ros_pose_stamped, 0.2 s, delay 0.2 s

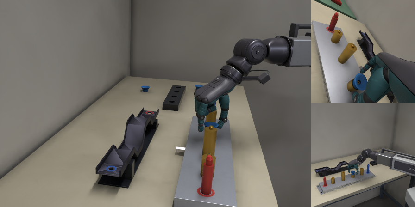R 452 559 894, 3 3 -100, 50 87 4, 29, tips 13 9 122, 20 73 122, 7 32 70, -8 29 64, -17 31 56. Base. Camera 122 1294 1214, 54 -78 -32, -81 -58 4
pose: {position: {x: 0.4520, y: 0.5586, z: 0.8944}, orientation: {x: 0.259, y: 0.966, z: 0.018, w: 0.011}}
gripper: {position: 0.0288}
thumb: {thumb_x: 0.0128, thumb_y: 0.0091, thumb_z: 0.1217}
index: {index_x: 0.0197, index_y: 0.0735, index_z: 0.1224}
middle: {middle_x: 0.0069, middle_y: 0.0324, middle_z: 0.0698}
ring: {ring_x: -0.0081, ring_y: 0.0290, ring_z: 0.0640}
little: {little_x: -0.0170, little_y: 0.0311, little_z: 0.0563}
base: {forward: 0.0000, left: 0.0000, turn_left: 0.000}

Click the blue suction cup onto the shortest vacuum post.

pose: {position: {x: 0.4516, y: 0.5551, z: 0.9111}, orientation: {x: 0.259, y: 0.966, z: 0.004, w: 0.006}}
gripper: {position: 0.0289}
thumb: {thumb_x: 0.0129, thumb_y: 0.0088, thumb_z: 0.1212}
index: {index_x: 0.0202, index_y: 0.0741, index_z: 0.1224}
middle: {middle_x: 0.0069, middle_y: 0.0324, middle_z: 0.0697}
ring: {ring_x: -0.0086, ring_y: 0.0293, ring_z: 0.0628}
little: {little_x: -0.0165, little_y: 0.0311, little_z: 0.0575}
